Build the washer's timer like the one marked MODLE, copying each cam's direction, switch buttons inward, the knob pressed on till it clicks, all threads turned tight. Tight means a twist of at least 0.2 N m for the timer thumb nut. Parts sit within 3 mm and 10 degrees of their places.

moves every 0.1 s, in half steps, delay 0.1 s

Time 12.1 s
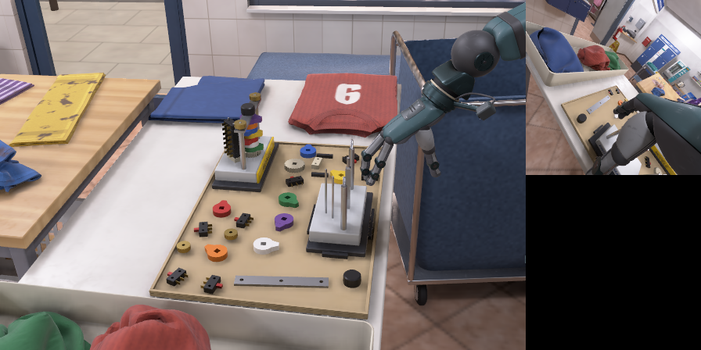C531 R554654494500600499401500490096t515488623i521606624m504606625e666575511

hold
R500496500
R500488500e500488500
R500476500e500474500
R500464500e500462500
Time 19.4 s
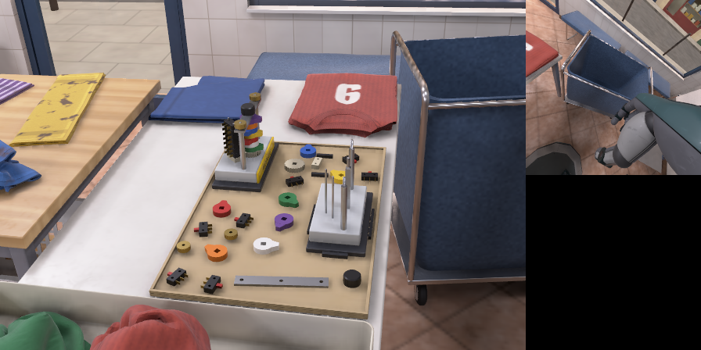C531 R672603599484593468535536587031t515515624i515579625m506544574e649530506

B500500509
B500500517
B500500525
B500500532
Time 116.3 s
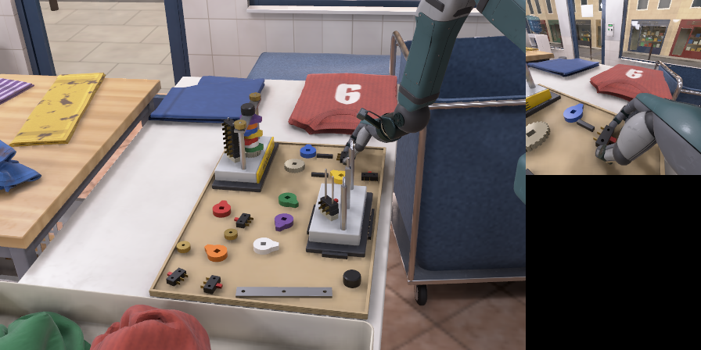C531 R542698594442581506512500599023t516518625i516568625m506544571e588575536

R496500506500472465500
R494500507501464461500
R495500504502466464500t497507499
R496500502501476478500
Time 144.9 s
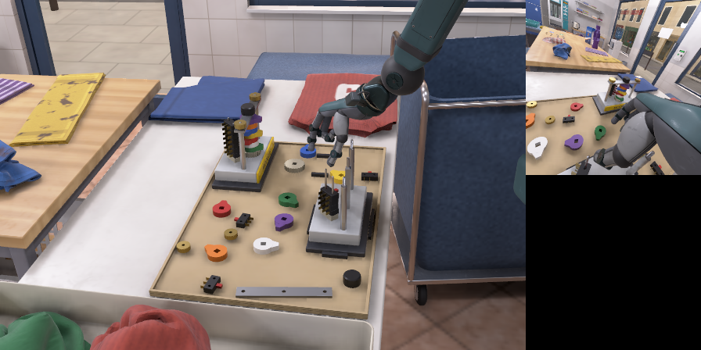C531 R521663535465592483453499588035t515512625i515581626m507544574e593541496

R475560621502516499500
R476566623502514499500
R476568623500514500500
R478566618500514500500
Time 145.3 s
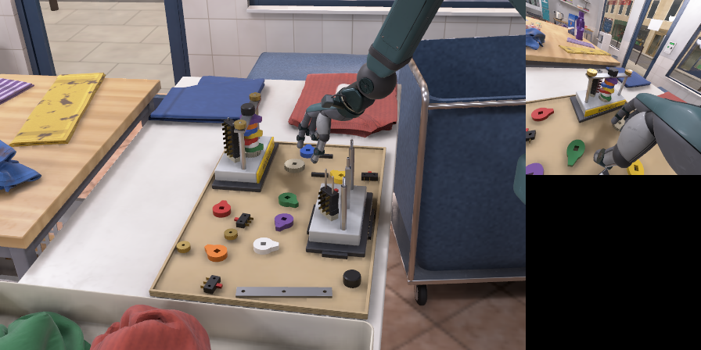C531 R515675560465593486462499593035t515512625i515581626m507544574e583553511

R480564611500512500500
R485554589502508499500
R491538565502506499500
R496520536
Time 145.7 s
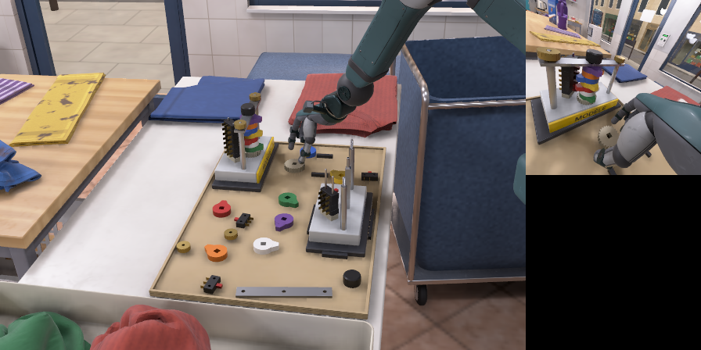C531 R511688581465593488470501595035t515512625i515581626m507544574e577569524

R501508517
R500502506
hold
hold
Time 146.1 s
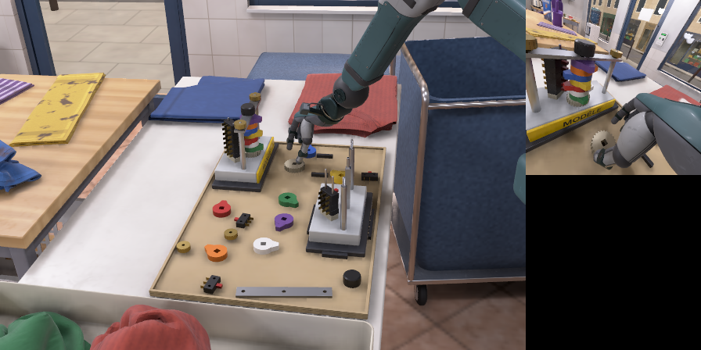C531 R510691587464593489471500596035t515512625i515581626m507544574e576573526

hold
hold
R502516499
R502530499
R502536499
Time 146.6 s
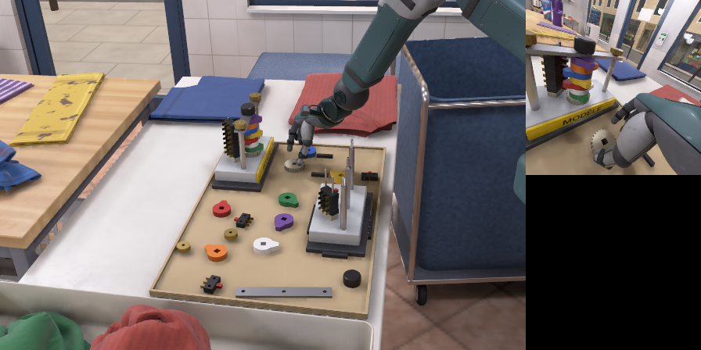C531 R510693586464593489471500596035t515512625i515581626m507544574e576574527

R500528500
R500518500
R500508500
hold
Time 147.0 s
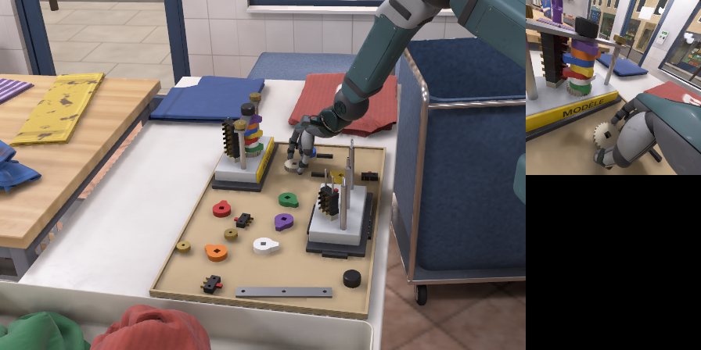C531 R510698587464593489471500596035t515512625i515581626m507544574e575578528

hold
Rt499500500
hold
hold
Rt499505500i500495500
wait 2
Ri500494500
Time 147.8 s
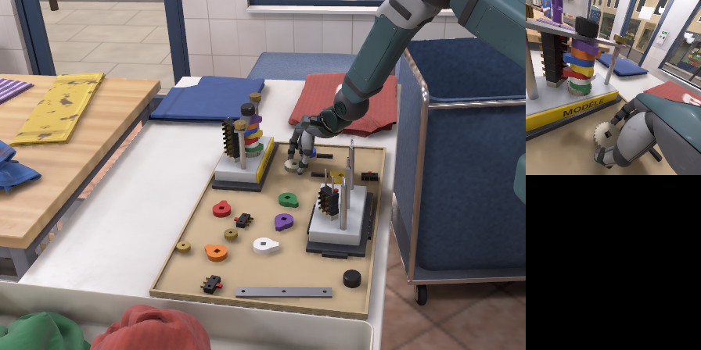C531 R510698586464593489471500596032t516514625i515578626m507544574e575579528

Rt500505500
Ri500494500
Ri500494500
Rt500505500i500494500
Rt499503499i500497499
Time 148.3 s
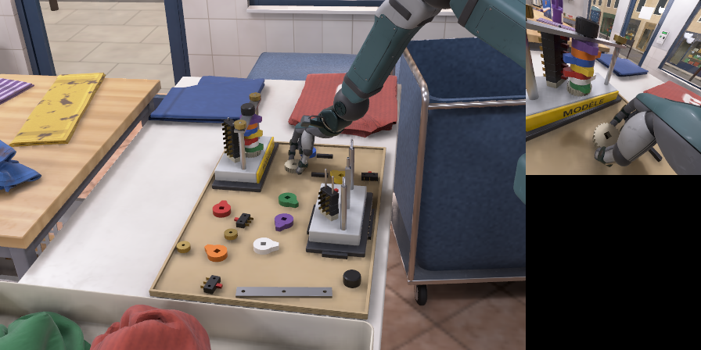C531 R510698586464593489471500596027t516516625i515572626m507544574e575579528

Rt500507499i501493498m500500499
Rt500511498i501490497m500500497
Rt500512498i501489498
Rm500500497
Rm500500497
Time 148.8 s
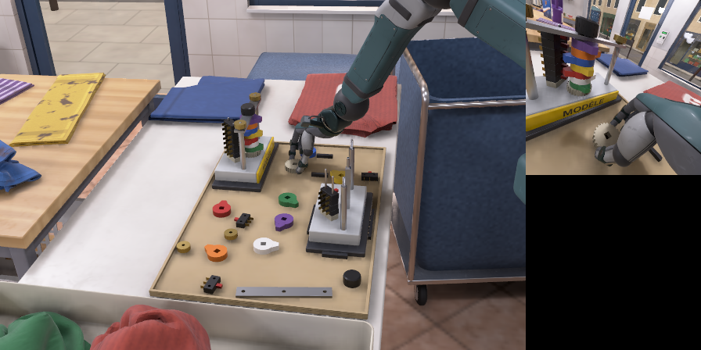C531 R510698586464593489472500596026t516516624i515571625m507544572e575579528

R502492495m500500497
R507474482m500500497
R517450458500498500500t500509499i501491498m500500497
R528430434500496500500t500506500i501494499m500500497
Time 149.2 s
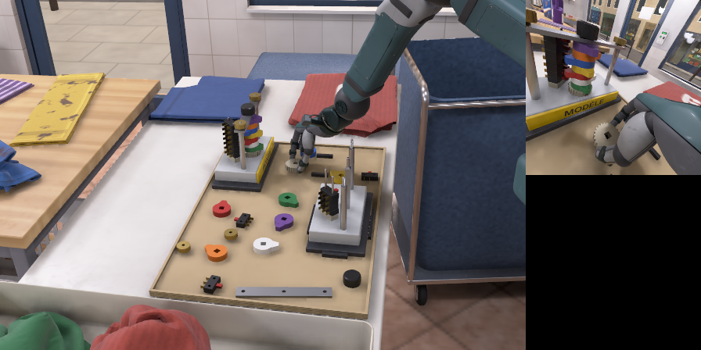C531 R511696585464593489471500596025t515517624i515571625m507544568e575576527

R536420415500494500500t500505500i501495499
R538416406500492500500t500507499i501494499m500501498
R538416399499490498500t501509499i501493499
R541418396499490498500t501510499i501492499
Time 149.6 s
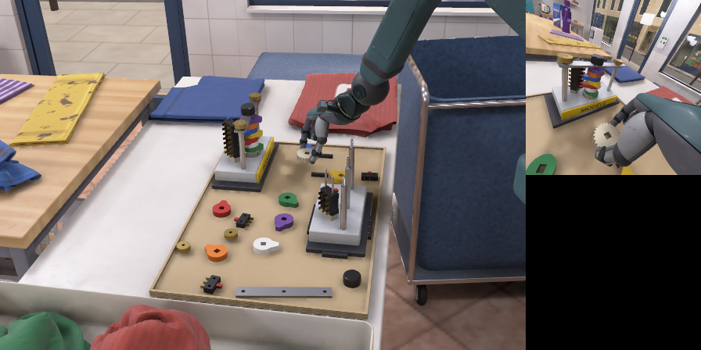C531 R518681569464593488468499595026t515516625i515571625m507544565e582558517

R540420394499490498500i501490498m500500499
R541422391498488501500t501511498i501489497
R540430390498488501500m500500499
R541440391499486498500i501489498
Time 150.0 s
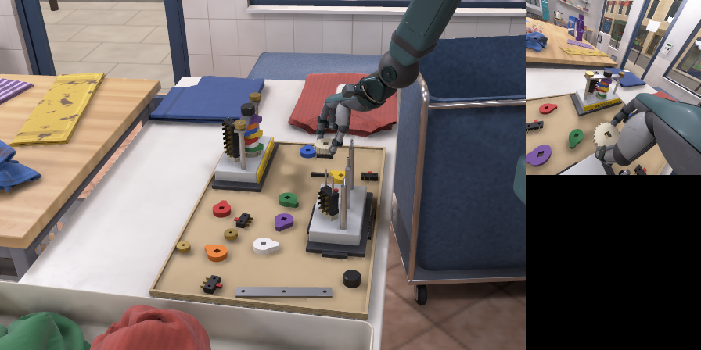C531 R527664548465593486461499592026t516517625i515571625m507545564e594541500

R533464408499486498500
R522494434
R510510463497494499500
R501510482t500507499i501492498m500500499
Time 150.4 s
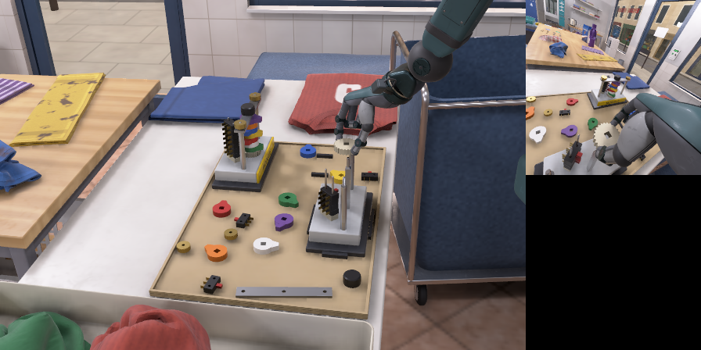C531 R534656529467593483453499588026t516517624i515571625m507545563e605534488

R499504492t500504500i500495499m500500501
Rm500500502
R499500498
Rm500499502
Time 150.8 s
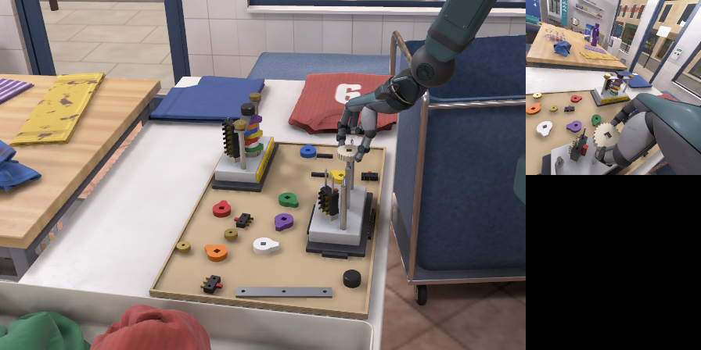C531 R535658527467593482452500588027t515516624i515571625m507545564e605534487

hold
hold
R500500500496504502500
R501502502494508502500
R502504504493510503500
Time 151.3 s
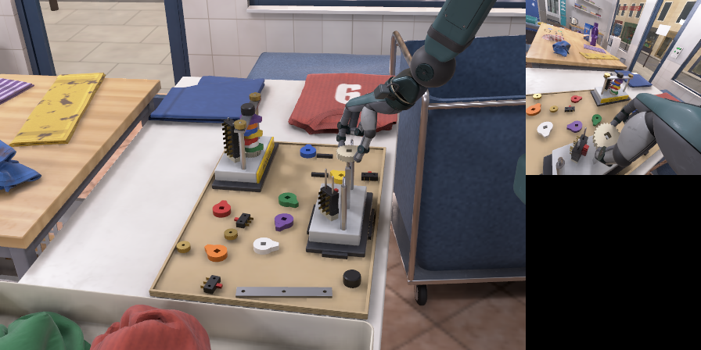C531 R535658527466592481454501589026t515516625i515571625m507544566e605534487

R501506502493510505500
R501514502495508504500
R501524502496506502500
R501534502
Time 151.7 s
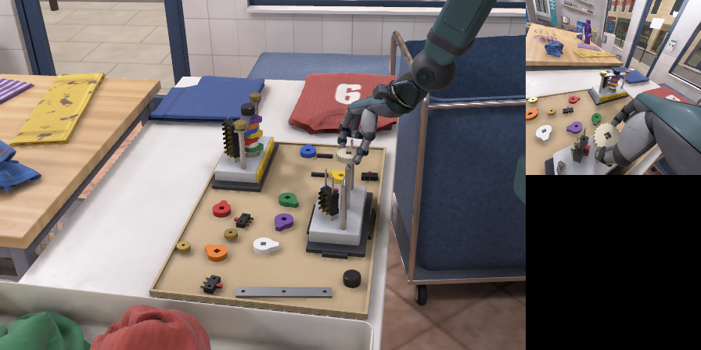C531 R535660527463590480459504591026t515516625i515571625m507544566e603535489

R500540500
R500550500
R500562500
R500580500t500507499i501494499
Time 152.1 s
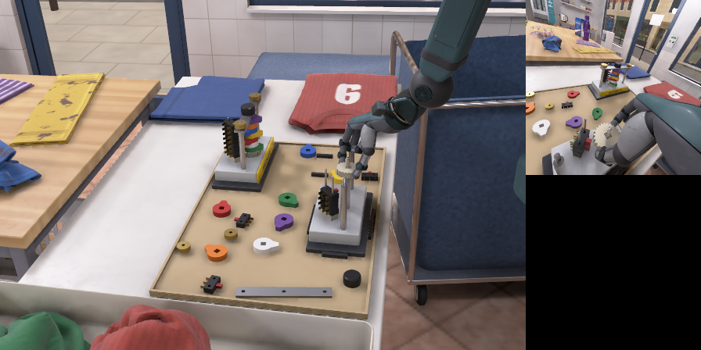C531 R535669527462590479460505592026t516516625i515572625m507544566e596539494

R500588500t500506499i501495499
R502578499t500507499i501494499
R502556499t500506499m500501500
R502530499t500505499i501495499
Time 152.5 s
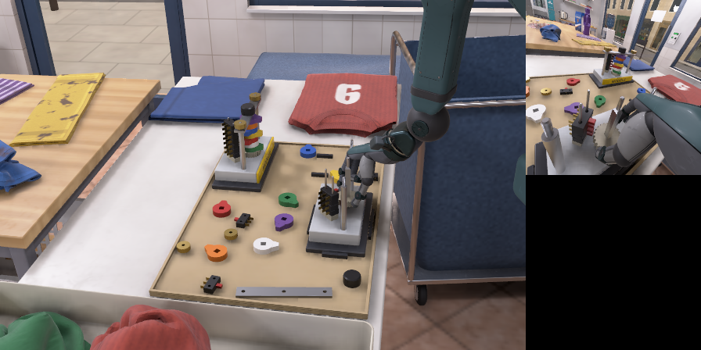C531 R535686527463590479460505592026t515517624i515572625m507544566e582550504

hold
Rm500500501
R500500500i500494500
Rt500504500i500495500
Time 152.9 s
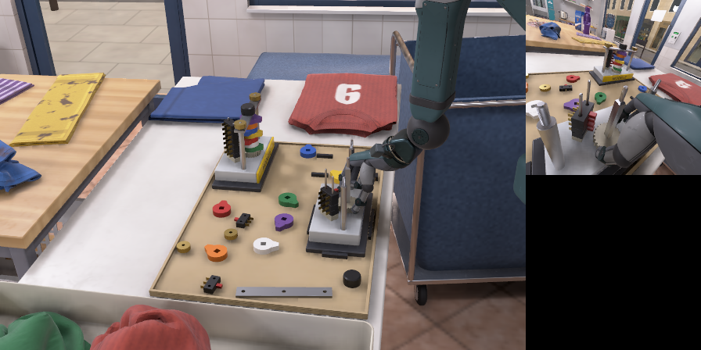C531 R535688527462590479460504592026t516517624i515572625m507544566e579554506

Rt500502500i500498500m500500499
Rt500499500i500502500m500500499
Rt500497500i500504500
Rt500495500i500506500
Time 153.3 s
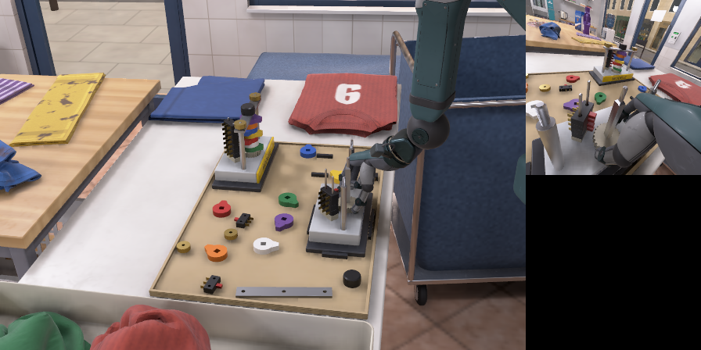C531 R535688527462590479460504592028t516515624i515573626m507544566e579554506

Rt499491500i500513500m500499504
Rt500495500i500514499m500500506
Ri500513499
Ri500508499m499500505
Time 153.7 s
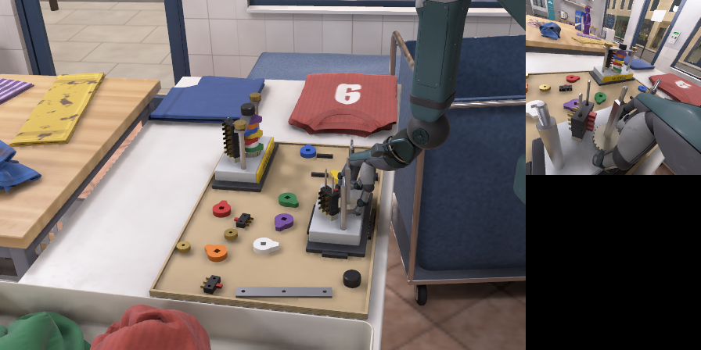C531 R535688527462590479460504592041t515509624i515585625m507544570e579553506

hold
Ri500499500
Ri500495501m500500501
R500494500
R500470500i500495501
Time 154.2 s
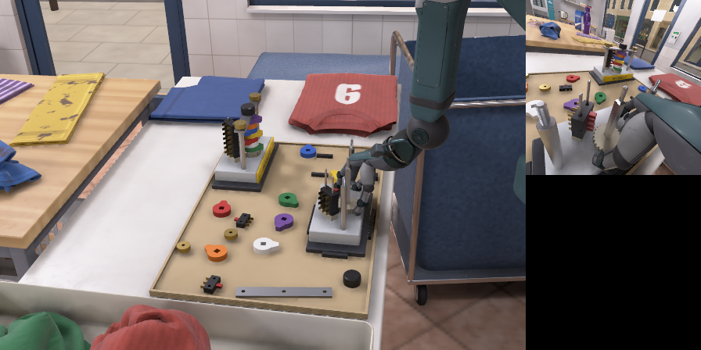C531 R535688527462590479460504592042t516509624i515589625m506544574e579554506

R500440500i500498500
R500408500
R498390501
R484396509
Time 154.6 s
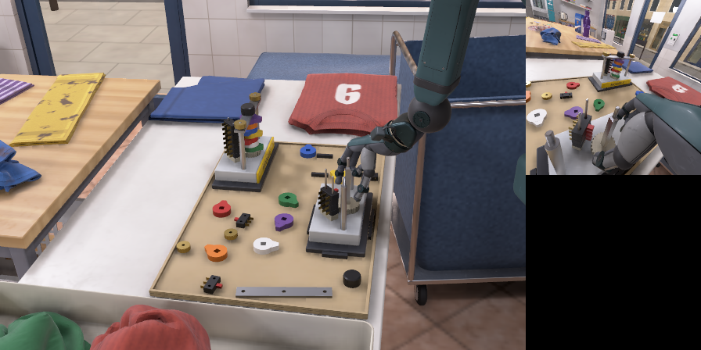C531 R535677528462590479460504592040t516509624i515584625m506544574e588544500

R469418520
R455462532501498497500
R447504538503494497500
R444530537508488492500
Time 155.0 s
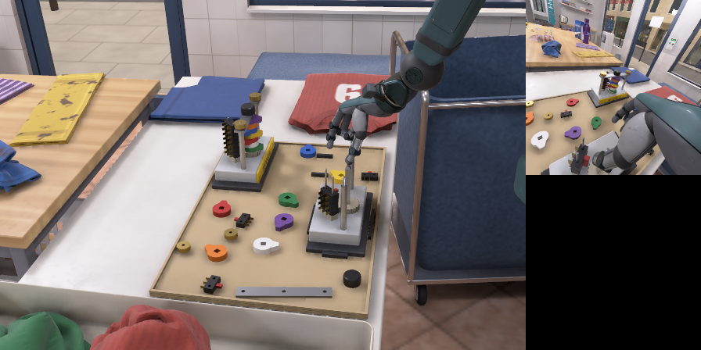C531 R529660531463591479460504591040t516509624i515584625m506544574e599537492

R442542538511480489500
R437556542516472482500
R431572547519466479500
R430586545518466481500
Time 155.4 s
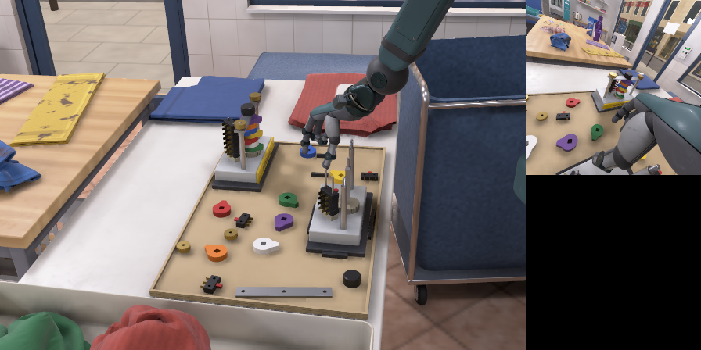C531 R518669540474595482448502585040t516509624i515584625m506544574e587545500

R440592538516474487500
R463578525508486494500
R484558513504494498500
R494532507
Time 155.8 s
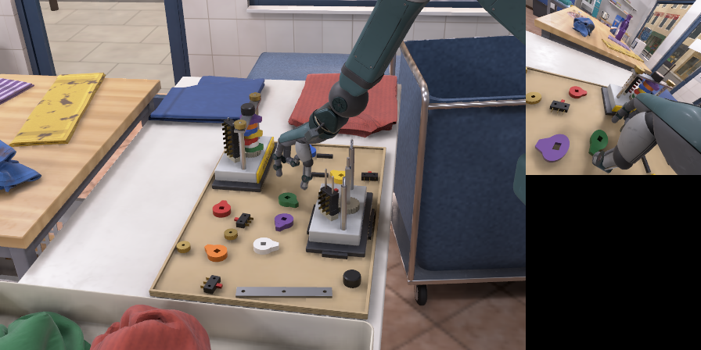C531 R506686548488598488433501574040t516509624i515584625m506544574e573560509

R499514503
hold
R500500500
hold
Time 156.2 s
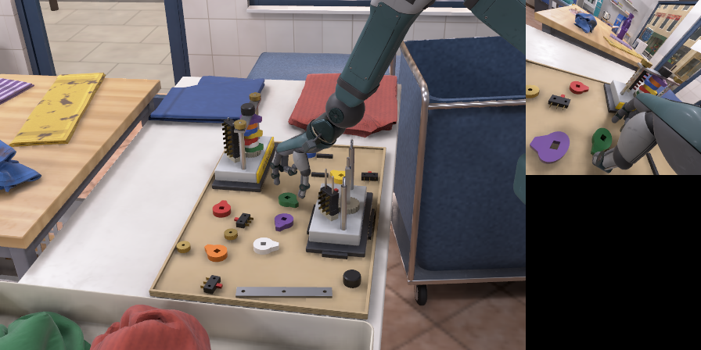C531 R505691548488599488432500574040t516509624i515584625m506544574e571564511

R500500500
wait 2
R501516502
R502532504
R501536502
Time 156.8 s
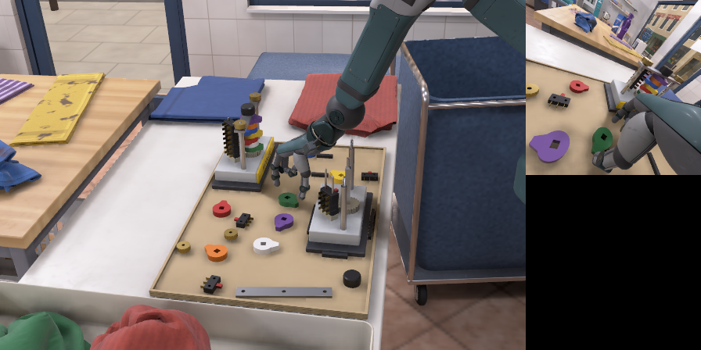C531 R505693549487599488432500574040t516509624i515584625m506544574e570565511

R500528500
R500518500
R500508500
hold
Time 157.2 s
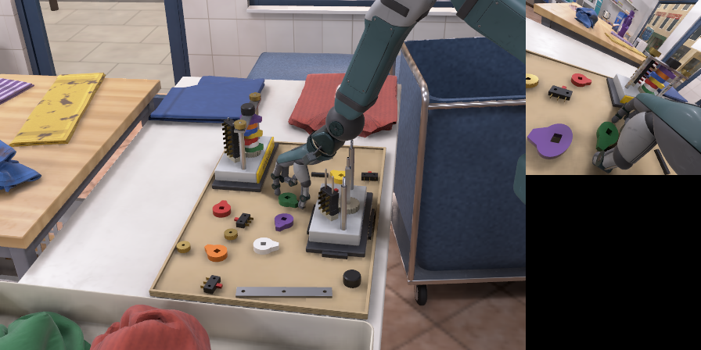C531 R505698549487599488432500574040t516509624i515584625m506544574e568569513

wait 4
Rt500505500i500495500
hold
Ri500495500
Rt500504500i500495500
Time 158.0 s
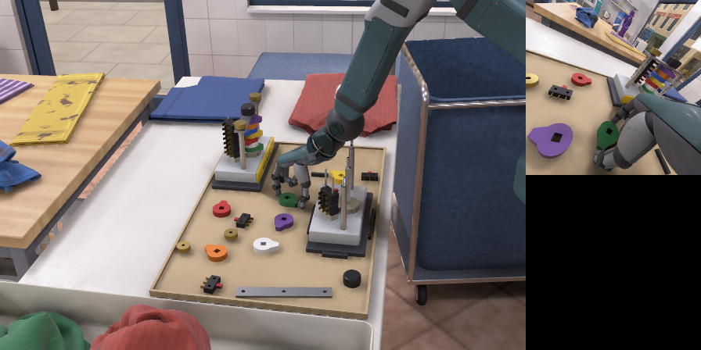C531 R505698549487599488432500574036t516512624i515581625m506544574e568569513

Rt500504500i500495500
Ri500495500
Rt500502500i500498500
Rt500503500i500497500m500500498
Rt500505500i500496500m500500497
Rm500500497
R501496508500502500500m500500497
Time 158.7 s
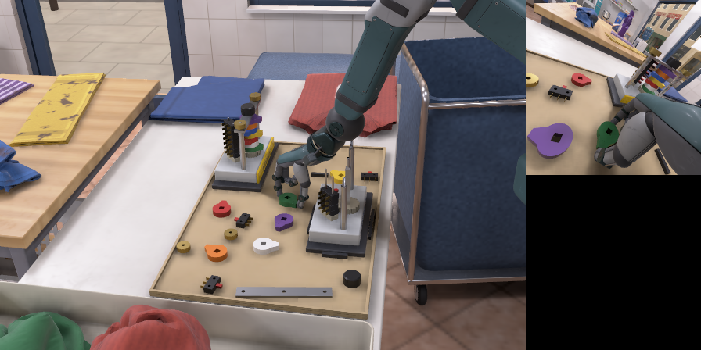C531 R505698549487599488432500574031t515514624i515577626m506544573e568569513

R504486520500504500500
R508480544500508500500
R513480573500514500500i501495499m500500498
R517484597500516500500
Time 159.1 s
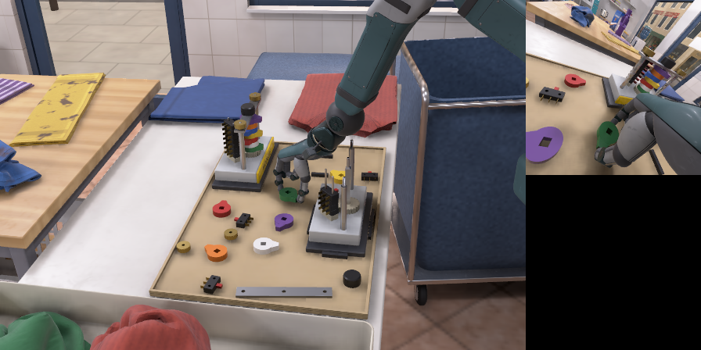C531 R506696553487599489435500576031t515515625i515577626m506544570e570568514

R519490611500518500500
R520498613500518500500
R520508603500516500500
R517518575500512500500
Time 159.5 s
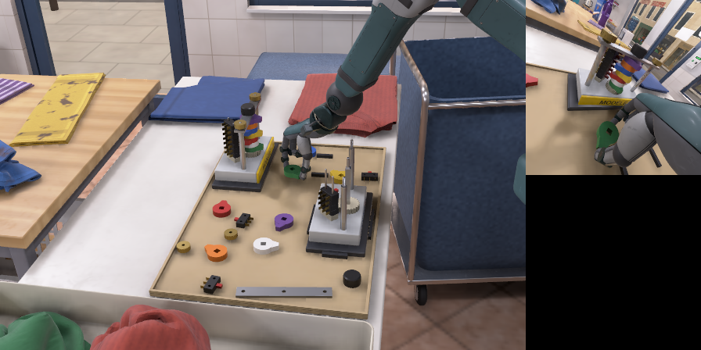C531 R509694575486598490445501583031t515514625i516577625m506544568e574572522

R510524544
R503522518508488492500
R500510504517464480500
R497502497529444470500
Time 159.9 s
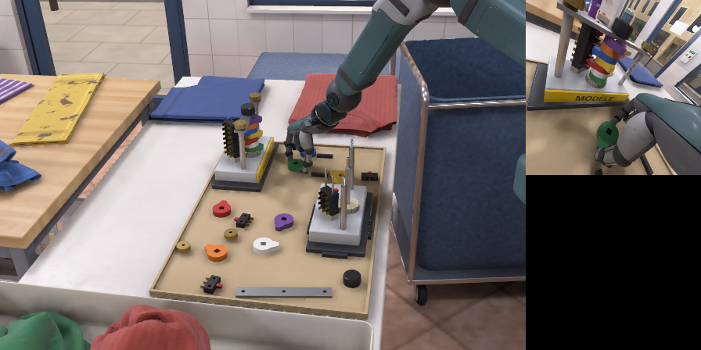C531 R511698585488599492446501584031t515514625i516577625m506544568e574578527

R495502493536434467500
R496502491538434471500
R496504491537442475500
R499504492530458483500
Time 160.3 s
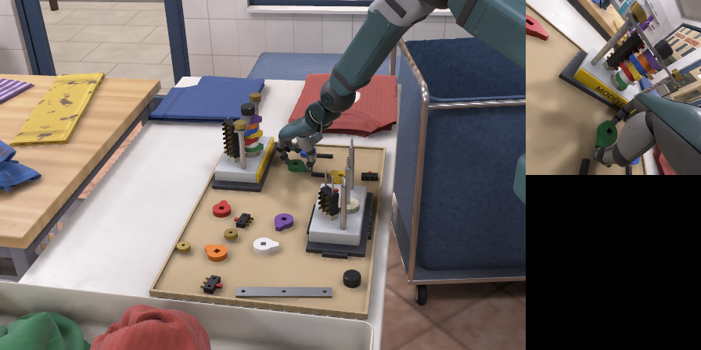C531 R511698585508599514416499554031t517514625i516577625m506544568e573578526

R500504496517476493500
R499504498507490497500
R499504498t497505500
hold
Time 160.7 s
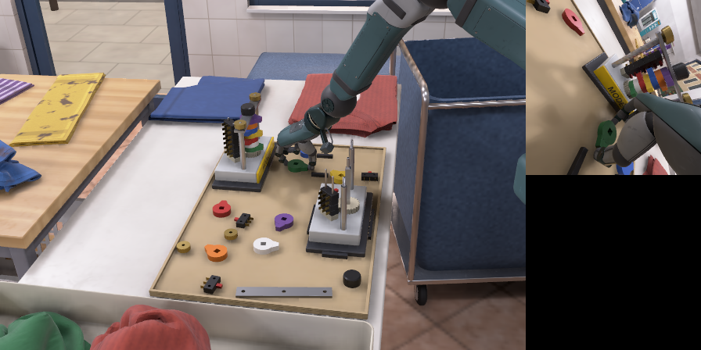C531 R511698585512595530406500535031t517514625i516577625m506544568e572577525

hold
hold
Rt501505499
hold
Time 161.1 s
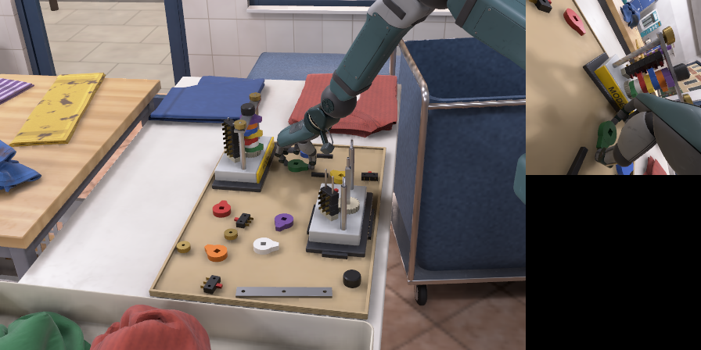C531 R511698585512594531406500535031t514514625i516576625m506544568e572577525

hold
Rt500502500i500498500
Rt499500500i501500500
Rt499498500i500502500
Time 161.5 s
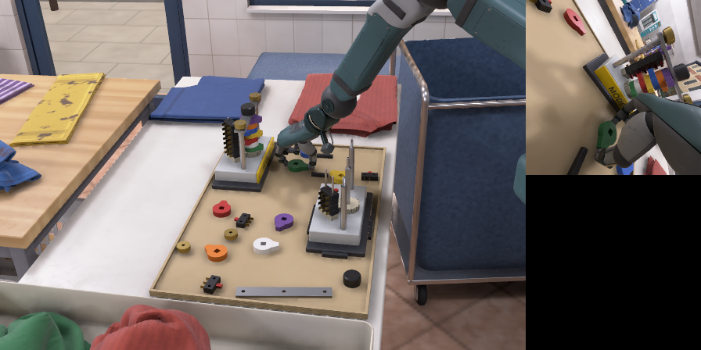C531 R511698585511594531406500535031t515514624i515576625m506544568e572577525

Rt499496500i500505500
Rt500494500i500508500m500500502
Rt501496500i500509500m500500504
Rt501499500i500510500m500500505
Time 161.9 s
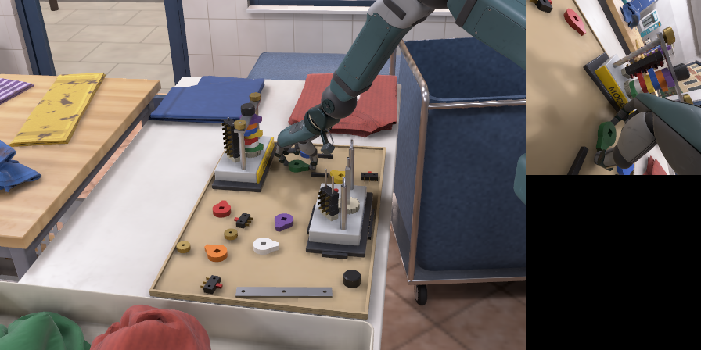C531 R511698585511594531406500535036t514510624i515578625m506544568e572577525

Ri500508500
Ri500507500m500500502
Rt501501500m500500501
R498500501493508503500i500502500m500500501
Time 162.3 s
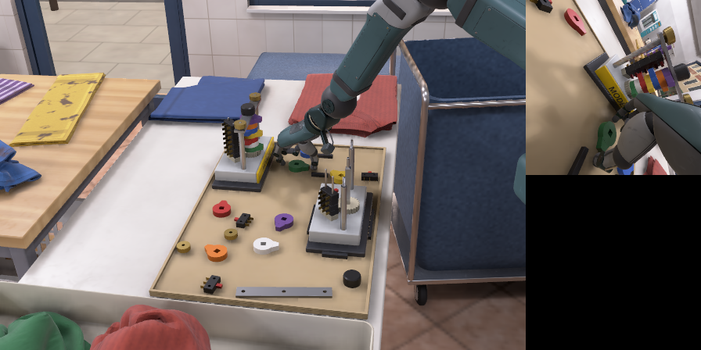C531 R511698585512594531406500535042t514508624i515587625m506544573e572578525

R500500504483522507500t501503500i500496501
R499500509473540514500t501504500i500493500m500500498
R501500508466554521500m500500497
R502502510464562528500
